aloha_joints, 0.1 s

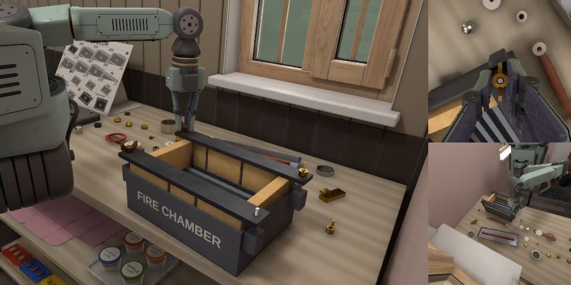R joints -69 109 81 106 69 93 -98, 678 100 157, 0 0 -100, 85 -52 0, 15. Torso joints 612. Base. Camera 55 -408 463, 76 50 -41, 57 -82 6
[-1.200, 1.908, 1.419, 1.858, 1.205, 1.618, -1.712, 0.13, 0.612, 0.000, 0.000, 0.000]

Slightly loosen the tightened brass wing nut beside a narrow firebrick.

[-1.197, 1.910, 1.422, 1.855, 1.204, 1.615, -1.726, 0.00, 0.612, 0.000, 0.000, 0.000]
